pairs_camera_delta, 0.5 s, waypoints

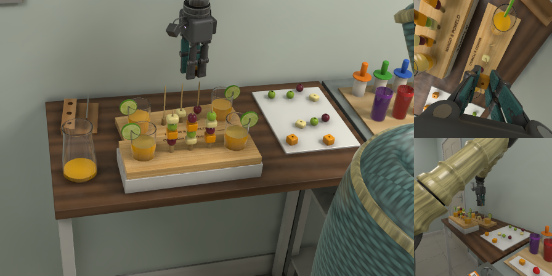R -34 -174 1541, -6 80 59, -44 -55 71, 21. Base. Camera 955, 7 -80 -59

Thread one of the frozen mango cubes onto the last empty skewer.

position x=-71 y=+7 z=-27 rotation rx=-0.3 ry=+4.5 rz=+3.6 grip=-6 | base forward=+0 left=+0 turn_left=+0.0
